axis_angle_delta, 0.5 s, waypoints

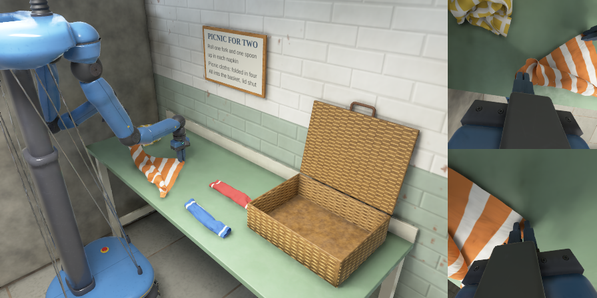R 521 -120 835, 0 1 -100, 100 0 0, 10. L 349 112 993, 31 0 -95, 1 -100 0, 2. Base. Camera -393 -1532 1772, 58 67 -47, 75 -67 -3

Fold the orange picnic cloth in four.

right position: -0.6 0.0 1.4; rotation: -0.87 -0.49 0.01 0.6; gripper: 4.0
left position: 0.0 0.0 0.0; rotation: 0.36 -0.47 -0.81 0.1; gripper: 0.3
base: 0.0 0.0 0.0
